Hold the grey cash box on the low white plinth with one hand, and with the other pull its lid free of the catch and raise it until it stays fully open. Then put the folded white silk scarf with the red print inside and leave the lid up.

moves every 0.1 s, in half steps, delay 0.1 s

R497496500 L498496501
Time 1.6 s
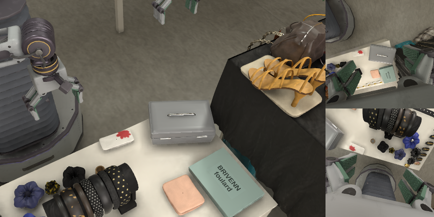C550 R438685403500600500415500447112e339639386 L521662485500600500584500554112e478594575

R497500500 L497500502
R498512501e504514502 L496510501e505522496
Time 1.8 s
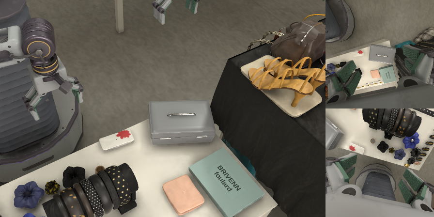C550 R438684403500600500416500446112e339639386 L522662485500600501584500554112e478594575

R498526501e504530502 L497524500e505538496
R497540500e504544502 L497540500e505552496
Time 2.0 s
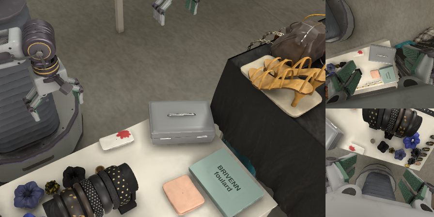C550 R438687403500600500416500446112e339639386 L521664485500600500584500554112e478594575

R497546500e502546503 L498546501e503552498
R498548501e502546503 L497548502e503550498
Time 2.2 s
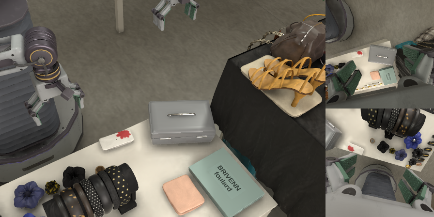C550 R438692403500600500416500447112e339644386 L521669485500600501584500554112e478599575

R498546501e502546503 L498544501e503550498
R497542500e504544502 L498540501e505552496
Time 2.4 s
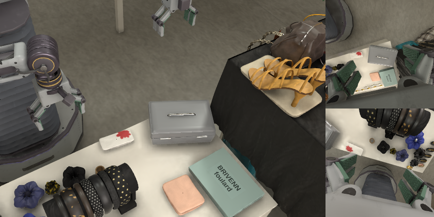C550 R438698403500600500415500447112e339649386 L521675486500600501584500554112e478604575

R497538500e503544500 L497538500e503552498
R498540501e504544502 L497540500e503550498
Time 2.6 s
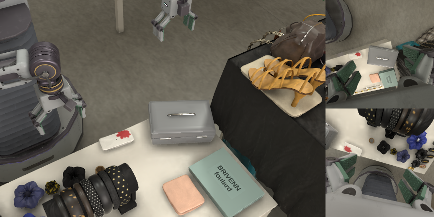C550 R438702403500600500416500447112e339654386 L522680485500600501584500554112e478609575

R497540502e504544502 L497540502e503552498
R498540501e504544502 L498538501e503552498
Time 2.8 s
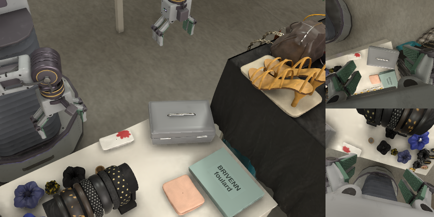C550 R438707403500600500416500447112e339659386 L521685485500600501584500554112e478613575

R497538500e504544502 L498538501e503552498
R497540500e502544503 L498540501e503552498
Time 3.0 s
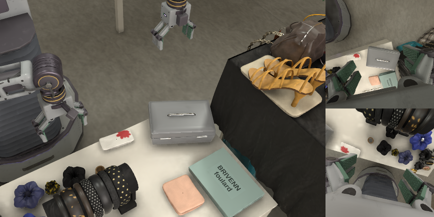C550 R438712403500600500416500447112e339664386 L521689485500600501584500554112e478618575

R498536501e504540502 L497534500e503548498
R498530501e504538502 L496528501e503546498
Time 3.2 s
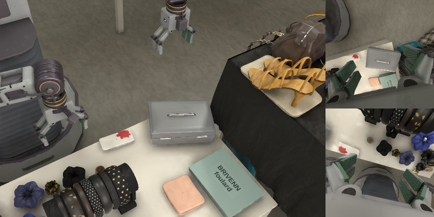C550 R438716403500600500416500447112e339669386 L522694485500600500584500554112e478623575

R498518501e503528500 L497518502e502538499
L498504501
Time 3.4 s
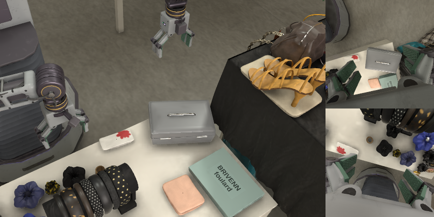C550 R438720403499600500416500447112e339673386 L521697485500600500584500554112e478627575

hold
hold
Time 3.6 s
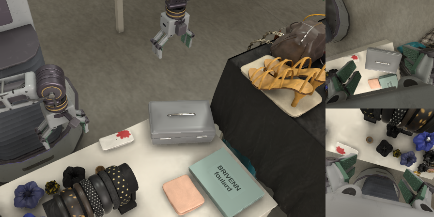C550 R438720403500600500416500447112e340674386 L521697486500600501584500554112e478629576

R497500500
hold
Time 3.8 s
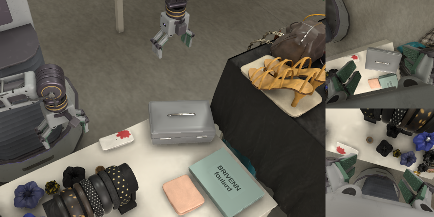C550 R438720403500600500416500447112e340674386 L521697486500600501584500554112e478629575

hold
Re502486496
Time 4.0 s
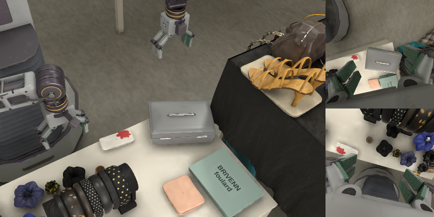C550 R438720403500600500416500447112e340674386 L521697485500600501584500554112e478629575

Re501472492
R497498500e501460489
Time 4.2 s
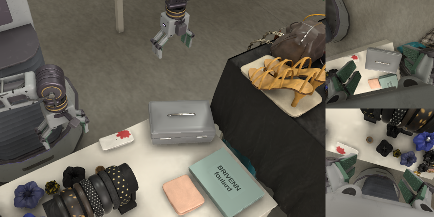C550 R438720403500600500416500446112e339673385 L521697485500600501584500554112e478629575

Re503460490
Re501462492
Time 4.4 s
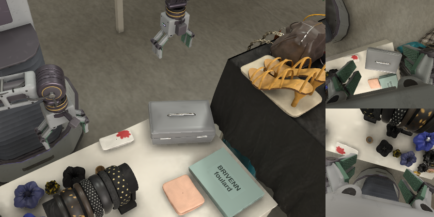C550 R438720403500600500416500446112e339669384 L521697485500600501584500554112e478629575

R498496501500500500460e504464495 L498498501500500500460
R500500503500500497460e502474496 L498502501499502496460
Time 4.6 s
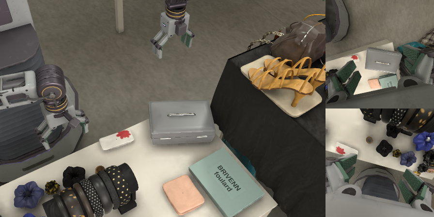C550 R438720403500600500416500446112e339664383 L521697485500600501584500554112e478629575

R506504508501502494460e503494500 L496508501498506491460
R509506511501502492460 L496516501495510484460
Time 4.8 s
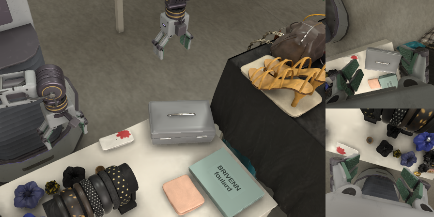C550 R438720403501600500415501447094e339661382 L522698486502600500585499553092e477629576

R509508515503502490460 L498526501493514478460
R515510519503502488460 L498532501491518472464
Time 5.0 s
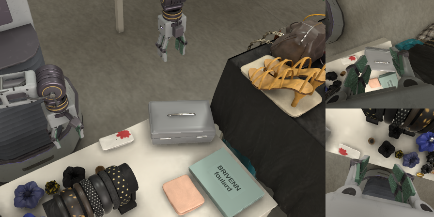C550 R439721405504600500415504447057e339662382 L521701486508600498586494550056e476626577

R520514522502502486460 L496534501489518470500
R522518526501502482471 L496536501488520469500
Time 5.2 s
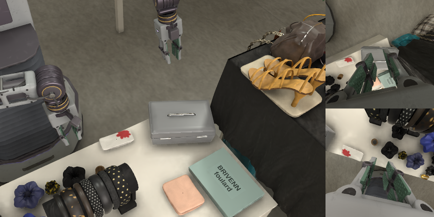C550 R441723407509600502415508448018e339663382 L521705486519598494589486544025e474623578

R521520527501502482500 L498534501489520470500
R522518528502504480500 L497534502491520469500
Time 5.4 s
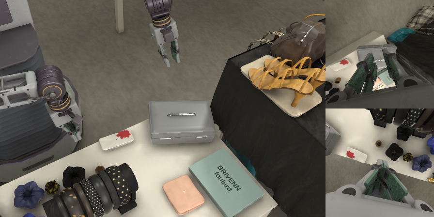C550 R444725409515599502415514449000e338666383 L521709486529595488590478538026e471619580

R525520529504504479500 L497536502491520469500
R524518527502502480500 L497532500489520470500
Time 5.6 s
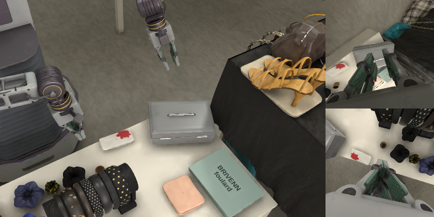C550 R447728413522597502416520450000e338668383 L521713486539591483589468532026e469616581

R522518526501502482500 L498530501489518473500
R522516526501502482500 L498528501490518475500e500522513
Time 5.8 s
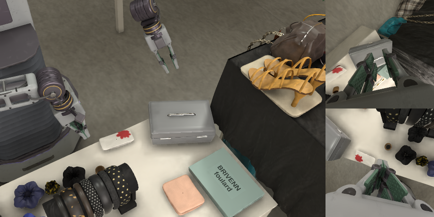C550 R449730415529596503417526451000e337671383 L521717486546585476588460527026e468615581

R518514524502504483500 L500526503492518476500
R518514524502504483500e498516504 L500524503492518476500
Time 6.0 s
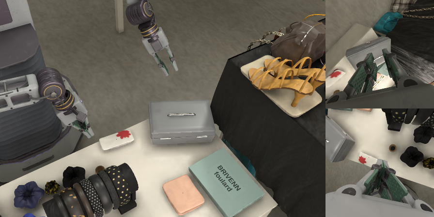C550 R452732418535594503418532452000e337673384 L521720486552580470585453523026e468616582

R517514522502502483500 L500524503492518476500
R517514522502502483500 L501522502493518478500
